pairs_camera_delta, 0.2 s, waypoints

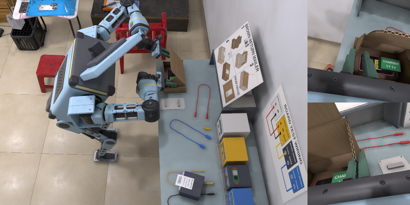R 133 -121 1895, 97 12 21, 0 88 -48, 2. L 94 -310 1951, 78 29 55, 3 87 -50, 18. Base. Camera 1679, 0 -50 -87

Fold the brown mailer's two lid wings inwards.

R: position x=+0 y=+0 z=+0 rotation rx=-0.1 ry=+0.4 rz=+0.0 grip=-2 | L: position x=-12 y=-21 z=-10 rotation rx=+2.8 ry=+0.5 rz=+6.6 grip=+7 | base forward=+0 left=+0 turn_left=+0.0
